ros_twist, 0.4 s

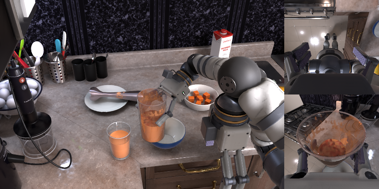R 379 -340 202, 75 43 -50, 47 -88 -5, 88. L 281 -16 319, 0 0 -100, 0 -100 0, 120. Camera 489 362 818, -10 -79 -60, -99 13 -1

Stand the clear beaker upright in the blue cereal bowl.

right_twist: {linear: {x: -0.090, y: -0.086, z: -0.021}, angular: {x: -0.08, y: -0.04, z: -0.18}}
right_gripper: {position: 0.073}
left_twist: {linear: {x: 0.000, y: 0.000, z: 0.000}, angular: {x: 0.00, y: 0.00, z: 0.00}}
left_gripper: {position: 0.120}
